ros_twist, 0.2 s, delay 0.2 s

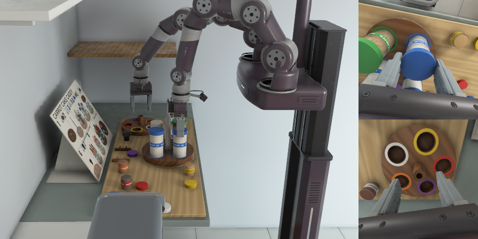R 546 -296 109, 1 0 -100, 98 19 1, 65. L 378 40 145, 0 1 -100, 1 100 1, 59. Base. Camera 436 1548 798, -3 -93 -37, -100 3 1

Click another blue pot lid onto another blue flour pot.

right_twist: {linear: {x: 0.000, y: 0.000, z: 0.000}, angular: {x: 0.00, y: 0.00, z: 0.00}}
right_gripper: {position: 0.065}
left_twist: {linear: {x: -0.001, y: -0.002, z: 0.000}, angular: {x: 0.00, y: 0.00, z: 0.00}}
left_gripper: {position: 0.073}
cmd_vel: {linear: {x: 0.000, y: 0.000}, angular: {z: 0.00}}
